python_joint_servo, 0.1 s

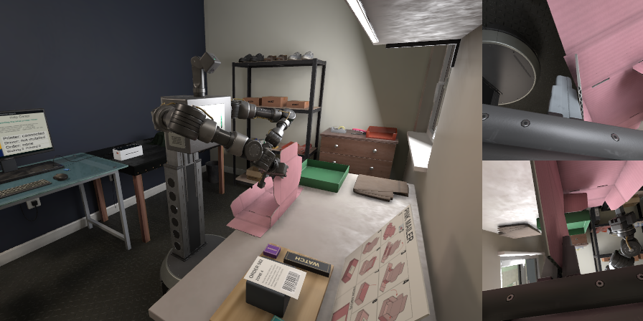R joints 99 32 -123 95 -9 25 73, 568 -59 978, 1 81 -58, -100 -4 -7, 3. L joints 79 49 -122 133 -39 -39 30, 357 224 787, 22 -28 -93, 79 -51 34, 0. Torso joints 729. Base. Camera 977 -995 1374, -53 79 -31, 83 55 0
right.servo_j([1.734, 0.567, -2.144, 1.664, -0.153, 0.442, 1.269])
right.gripper.move(0.003)
left.servo_j([1.374, 0.859, -2.125, 2.325, -0.683, -0.684, 0.521])
left.gripper.move(0.000)
torso.move(0.729)
base.move(0.000, 0.000, 0.000)

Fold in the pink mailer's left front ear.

right.servo_j([1.733, 0.564, -2.147, 1.659, -0.155, 0.448, 1.263])
right.gripper.move(0.000)
left.servo_j([1.439, 0.782, -2.113, 2.241, -0.772, -0.605, 0.498])
